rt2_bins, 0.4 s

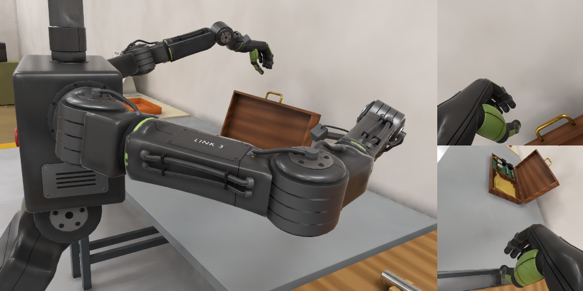R 529 -186 166, -1 0 -100, 28 96 0, 21, tips 15 29 124, 21 65 126, 4 65 126, -13 64 122, -28 67 109. L 704 508 358, 48 12 -87, -85 -19 -50, 22, tips 15 -28 124, 21 -65 125, 4 -66 125, -13 -66 122, -27 -68 110. Base. Camera -4 -837 522, 36 89 -29, 93 -36 4

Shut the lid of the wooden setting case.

0 129 130 128 128 128 128 199 128 128 128 128 128 128 128 128 128 128 128 128 128 128 128 129 131 126 128 128 128 197 128 128 128 128 128 128 128 128 128 128 128 128 128 128 128 125 122 123
